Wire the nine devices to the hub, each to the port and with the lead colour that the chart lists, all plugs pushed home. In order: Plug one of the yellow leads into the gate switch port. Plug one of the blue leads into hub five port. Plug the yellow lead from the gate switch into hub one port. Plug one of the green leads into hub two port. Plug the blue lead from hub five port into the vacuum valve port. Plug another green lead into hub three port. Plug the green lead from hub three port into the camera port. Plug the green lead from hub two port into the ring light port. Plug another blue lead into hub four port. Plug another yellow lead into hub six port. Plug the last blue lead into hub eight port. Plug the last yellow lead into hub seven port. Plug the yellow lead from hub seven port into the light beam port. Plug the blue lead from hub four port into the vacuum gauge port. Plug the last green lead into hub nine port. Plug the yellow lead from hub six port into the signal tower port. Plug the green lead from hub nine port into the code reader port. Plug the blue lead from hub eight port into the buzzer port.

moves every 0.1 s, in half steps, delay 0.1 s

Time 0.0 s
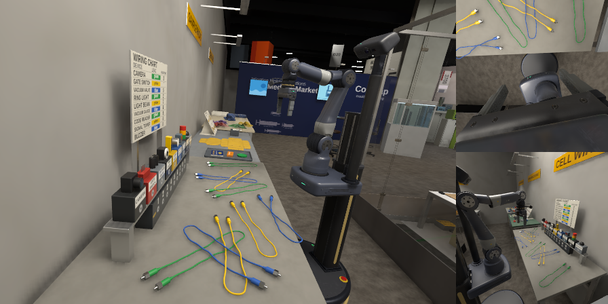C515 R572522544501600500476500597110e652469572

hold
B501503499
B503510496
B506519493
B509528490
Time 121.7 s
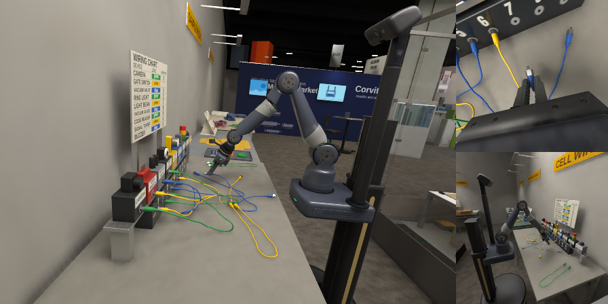C515 R483604521453588503509501600012e562486514

R415510565500494500500
R426516539502496500500
R440520518
R466512504
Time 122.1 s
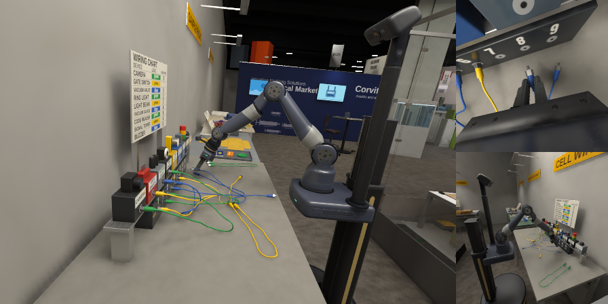C515 R463607537454589501502500600012e552496522

hold
R502498500
hold
hold
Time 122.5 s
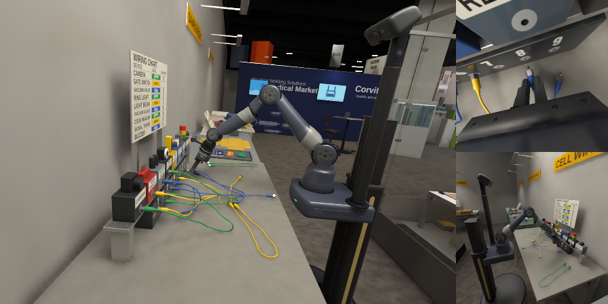C515 R459609538454589501503500600012e549499523

hold
hold
hold
hold
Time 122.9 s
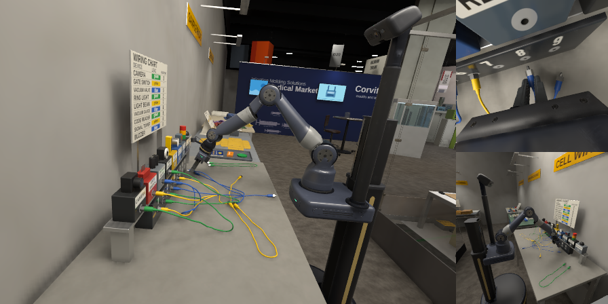C515 R459609537454589501503500600012e549500523

hold
hold
R496496500
R490496501
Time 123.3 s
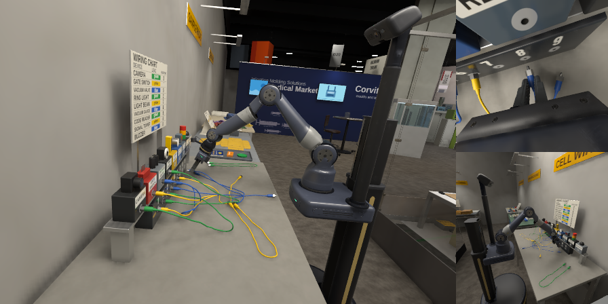C515 R459609537454589501503500600012e549499523

R488498501
R488498500
R488498500
R488498501
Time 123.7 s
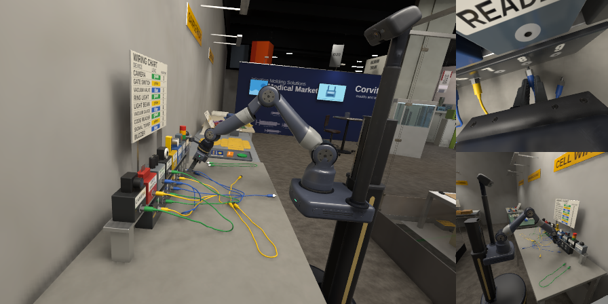C515 R456609537454589501503500600012e547501523

R488498501
R486496502500500502500
R484494502
R484494502500500504500
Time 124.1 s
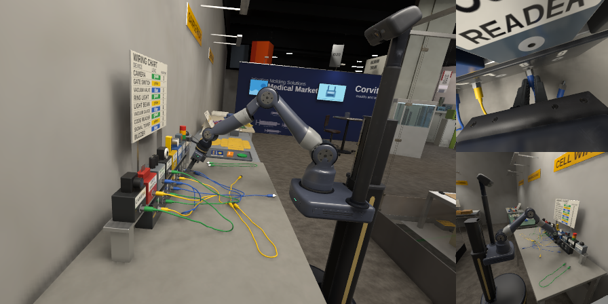C515 R454609537455589501502500600012e546503523

R482494502
R484494502
hold
hold
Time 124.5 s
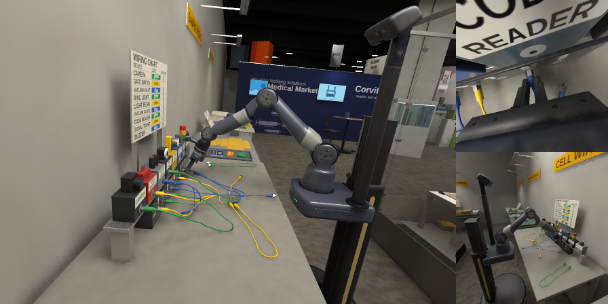C515 R452609537455589501502500600012e545504523

R496496502500500504500
R500498502500500502514
R502498502500500500512
hold
hold
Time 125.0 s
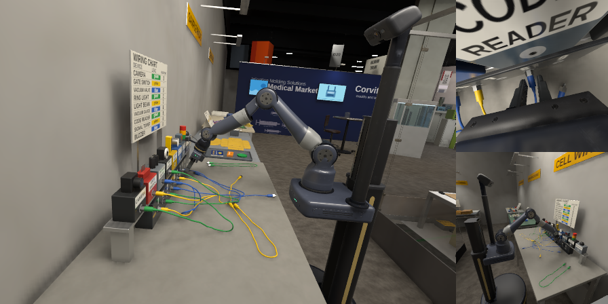C515 R452609538455589500502500600024e545504523

R504496500
R514476498
R526454497500502500500
R540438485500512502500
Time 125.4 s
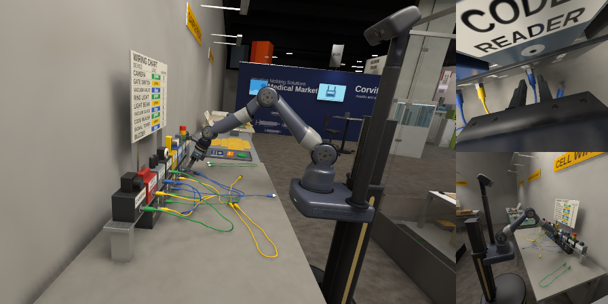C515 R454605537455589501502500600024e546502523

R551434469500524502506
R561448442500532502500
R569474421498536500500
R575490408500534502500
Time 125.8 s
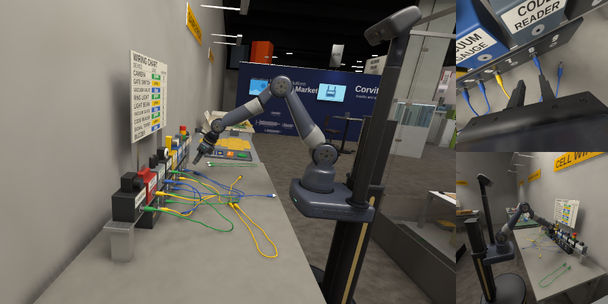C515 R466594528455589509521500598030e558489516

R579496405500532502500
R579498403498532502500
R577500408498530500500
R579502405500530500500
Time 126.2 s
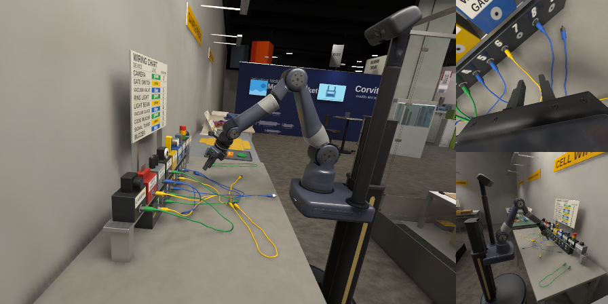C515 R480593510456588519541501591030e568482504

R577504406500530500500
R577506406500530500500
R577508408500532500500
R577510408500534500500
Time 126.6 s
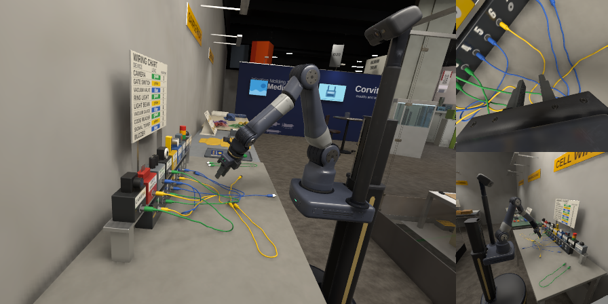C515 R499594486462587530562500578030e575479492

R576516412500534500500
R568528419500536500500
R555540439500536500500
R529548470498528500500
